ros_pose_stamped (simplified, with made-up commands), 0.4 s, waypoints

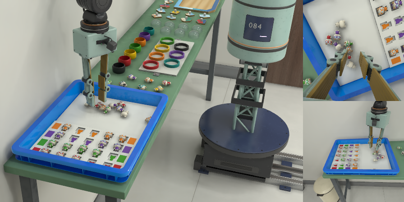R 929 -470 67, 6 1 -100, 87 -49 4, 37. Camera 2162 67 847, -83 -23 -51, -28 96 3
pose: {position: {x: 0.9289, y: -0.4695, z: 0.0666}, orientation: {x: 0.863, y: 0.504, z: 0.028, w: 0.009}}
gripper: {position: 0.0372}

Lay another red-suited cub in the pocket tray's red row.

pose: {position: {x: 0.9067, y: -0.4731, z: 0.0558}, orientation: {x: 0.845, y: 0.535, z: 0.004, w: -0.006}}
